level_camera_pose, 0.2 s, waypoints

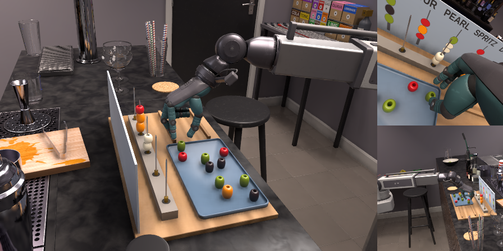R -2 403 723, 1 99 -15, -99 -1 -12, 25, tips 15 27 122, 24 68 124, 6 68 123, -9 32 78, -19 32 70. Base. Camera 471, 2 47 88, 100 -4 0
R500601431501599485401499488025t500500500i500500500m500500500r500500500l500500500 B500500500

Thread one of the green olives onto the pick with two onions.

Rr501499499l501500500
